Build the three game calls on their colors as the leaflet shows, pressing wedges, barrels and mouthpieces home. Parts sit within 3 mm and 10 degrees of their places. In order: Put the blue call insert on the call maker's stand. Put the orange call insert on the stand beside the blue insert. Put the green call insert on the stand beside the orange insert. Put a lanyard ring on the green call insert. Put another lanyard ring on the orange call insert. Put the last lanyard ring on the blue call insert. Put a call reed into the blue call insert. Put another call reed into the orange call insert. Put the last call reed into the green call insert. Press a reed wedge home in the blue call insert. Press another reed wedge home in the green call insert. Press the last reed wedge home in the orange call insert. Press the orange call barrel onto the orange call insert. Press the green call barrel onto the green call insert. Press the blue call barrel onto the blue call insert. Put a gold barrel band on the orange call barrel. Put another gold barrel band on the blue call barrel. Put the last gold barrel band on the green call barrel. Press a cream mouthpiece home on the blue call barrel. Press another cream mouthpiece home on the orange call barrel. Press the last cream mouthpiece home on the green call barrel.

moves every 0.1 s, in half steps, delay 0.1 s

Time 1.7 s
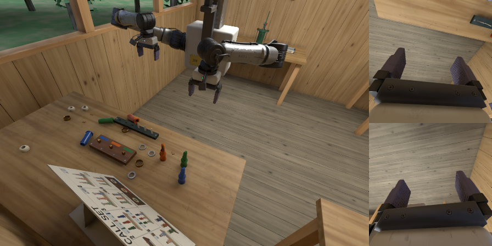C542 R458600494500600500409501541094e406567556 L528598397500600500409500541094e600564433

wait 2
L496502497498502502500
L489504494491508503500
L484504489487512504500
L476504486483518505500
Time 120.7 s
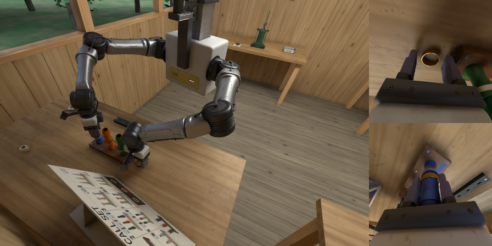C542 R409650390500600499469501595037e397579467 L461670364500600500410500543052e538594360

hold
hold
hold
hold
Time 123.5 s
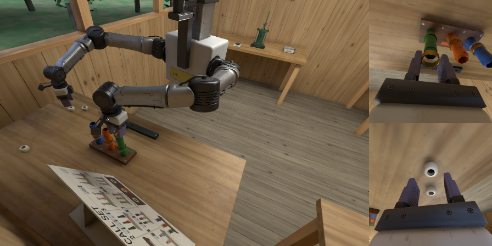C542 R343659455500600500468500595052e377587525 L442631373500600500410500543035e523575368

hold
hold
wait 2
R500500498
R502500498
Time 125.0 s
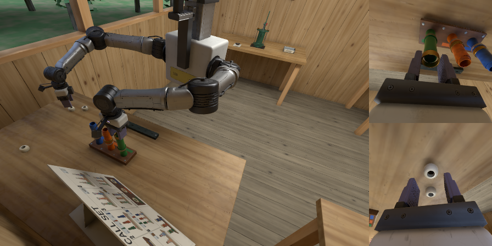C542 R343660455500600500467500594052e377588524 L442635373501600501410500543035e523577368

R498552502e498516486 L500570500
R500554502 L500564502
R500540500500500500477 L500546502500500500512
R500522500 L500524500
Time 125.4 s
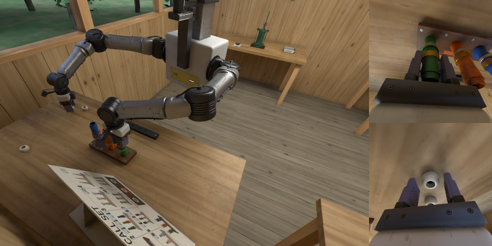C542 R342670455500600500467500594052e377591522 L442649374501600501410501543035e521585367

hold
L500502500
hold
hold
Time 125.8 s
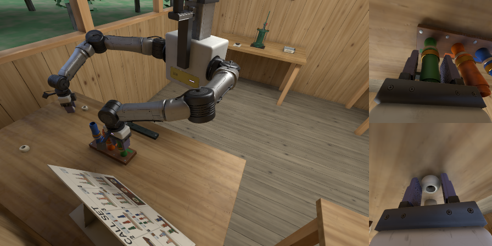C542 R342671455500600500467500594035e377592522 L442650373501600501410501543047e521585367

hold
hold
R500496498500502500493 L500494500
R512480488500502502504 L500474500
R527462472499502504500 L500448500e506468503
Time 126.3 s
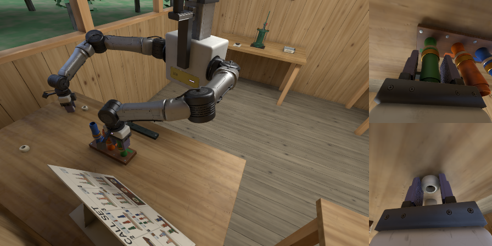C542 R343669454500600500468500595034e377591522 L442648374501600501410501543047e522584367

R551448450499506506500 L500424498e507454505
R571444429501508508500 L507416497500500500513e516454503
R583442417500508510500 L537428484e544462489
R586442415499510508500 L572448470e575466478
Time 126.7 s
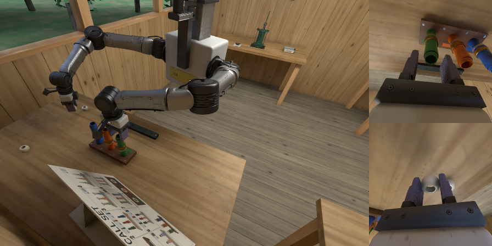C542 R355659443495600500472499596034e377586518 L444633373500600501410500544047e523577368

R587442418499510508500 L598462460
R585442417498510510500e520458428 L609470458
R585440417498510510500e527454425 L613476454500500500500
R585440417498510510500e532456422 L613476454
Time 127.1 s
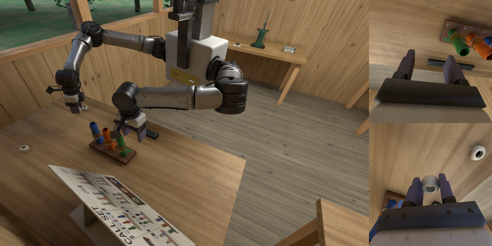C542 R373646425487599499479498598034e380577505 L465625364500600500410500544060e543571362

R585442417498510510500e538458421 L609478456
R585442417496508510500e544460418 L600482460500500500500
R585442417497508508500e550464419 L570504471
R585442417497510508500 L537524484
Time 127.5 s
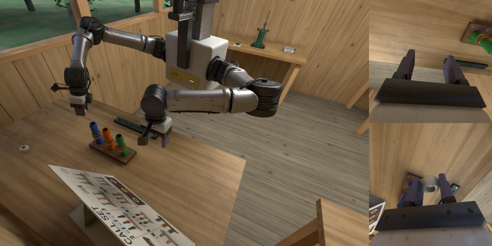C542 R392634407480598499486498599034e388567488 L487621355500600500410500543060e567571361

R581458420498510510500 L513522494
R576480426496508510500
R551516452497506508500 L500502500
R520540479
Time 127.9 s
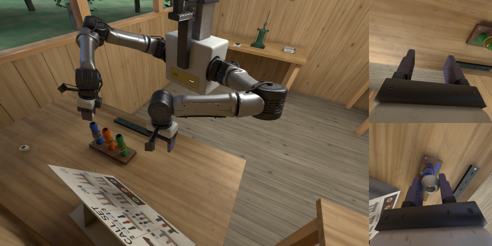C542 R410628390473596499494500600034e403563467 L490625354500600500410500544060e571573360

R503534496500502502500
R498512500
hold
hold
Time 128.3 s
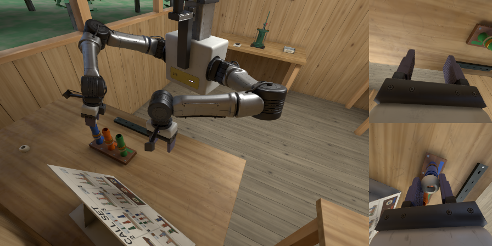C542 R410632389472596499495500600034e403565466 L490625354500600500410500543060e571573360

hold
hold
R500500502
hold
hold
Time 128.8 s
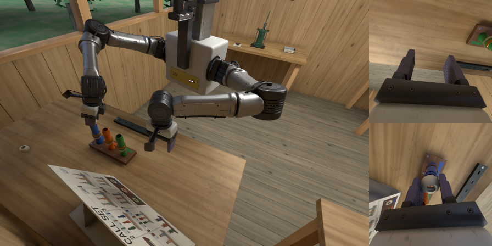C542 R410632389473596499495500600034e403565466 L490625354500600500410500543060e571573360

hold
R500506500500500502500
R502512500
R502512502500500502500
hold
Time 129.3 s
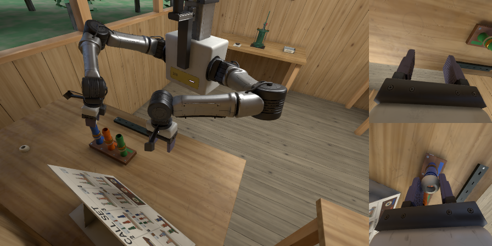C542 R410634390471596498495500600034e403566466 L490625354500600500410500543060e571573360

R494500499
R490498498500500498500
R494502499501500482500
R500504500501500468500
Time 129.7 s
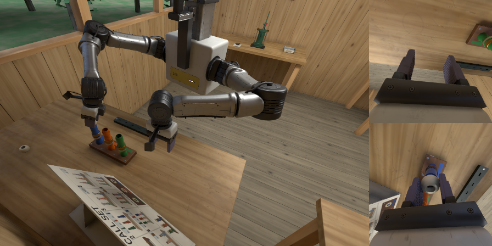C542 R409634389476597499495500600034e401567467 L490625354500600500410500543060e571573360

R502504500502500464500
R504506501501500468510
R502504500501500480508
hold
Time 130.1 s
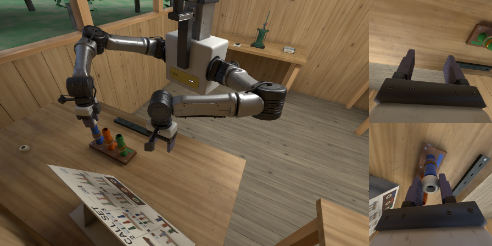C542 R409635389497600500495500600035e398572469 L490625354500600500410500543060e571573360

hold
R500506500e502496498
R498538500e499514496
R498568500e497530491
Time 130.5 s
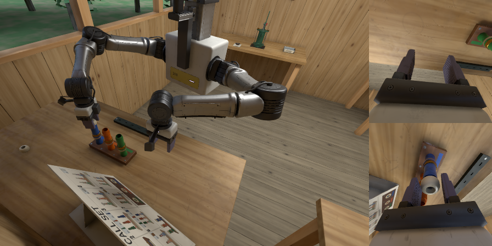C542 R409638389498600500495500600042e398574468 L490625354500600500410500543060e571573360

R500568502
R502546502500500500487
R500534502
R501542504
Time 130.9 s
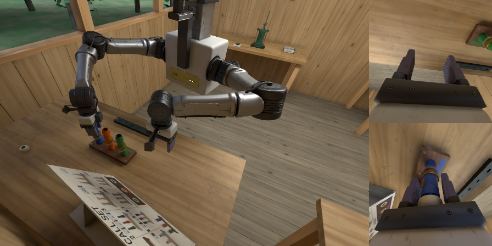C542 R409647389498600499495501600042e397578467 L490625354500600500410500543060e571573360

R505542507
R505532509
R503510507 L504500503
R501488504502500500493
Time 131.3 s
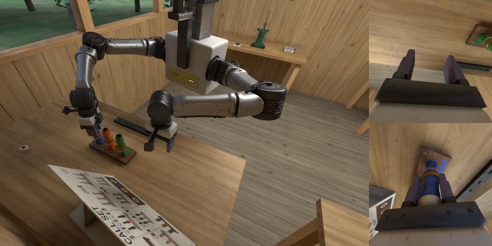C542 R409648389498600499495501600035e397579467 L490625354500600500410500543060e571573360

R500484502500500500504
hold
hold
hold
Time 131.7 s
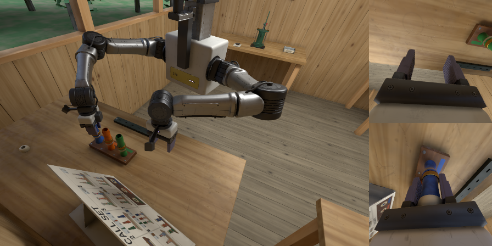C542 R409646389499600500495500600034e397578468 L490625354500600500410500543060e571573360

R500498500
hold
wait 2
R500508500
R500514500500500500513
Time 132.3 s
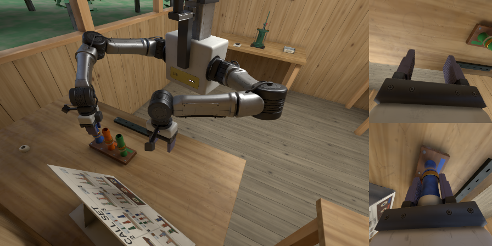C542 R409646389498600500495500600034e397578468 L490625354500600500410500543060e571573360

R500512500
hold
hold
R498498500
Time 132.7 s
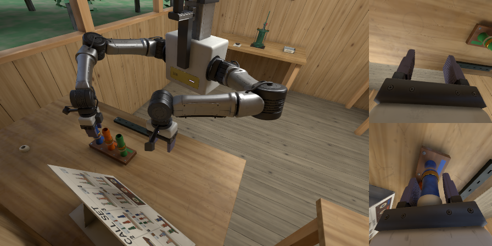C542 R409648389498600500495500600047e397579467 L490625354500600500410500543060e571573360

R480482499
R460460497500500500505
R456432498
R461414503
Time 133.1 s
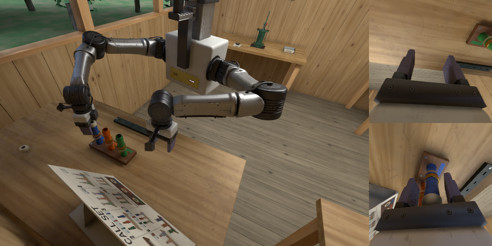C542 R402640389498600500495500600052e396577469 L490625354500600500410500544060e571573360

R462430534500498498500e485458540
R454462569e466468569
R445504596
R441532606
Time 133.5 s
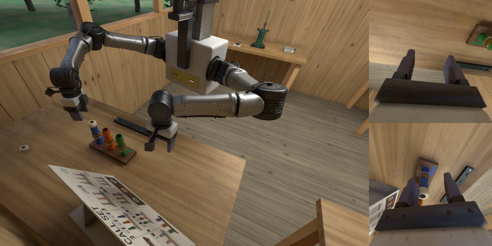C542 R394630399499600500494500600052e393571477 L490625354500600500410500544060e571573360

R441548608
R439548607
R437546609e467524600
R439546609e475522599
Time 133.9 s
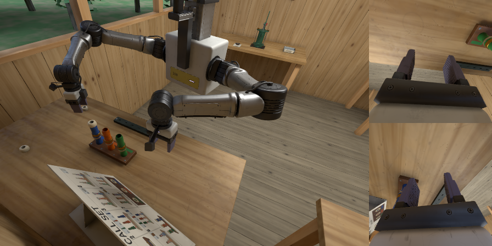C542 R381639422499600500494500600052e382574499 L490625354500600500410500543060e571573360

R439546607500498498500e481524596
R439548605
R439546605
R447546596
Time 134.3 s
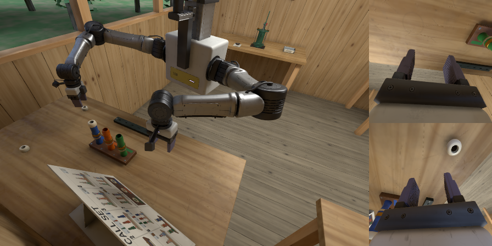C542 R366651448500600499493501600052e378582526 L490625354500600500410500543060e571573360

R462548567
R480548533
R494530511
hold
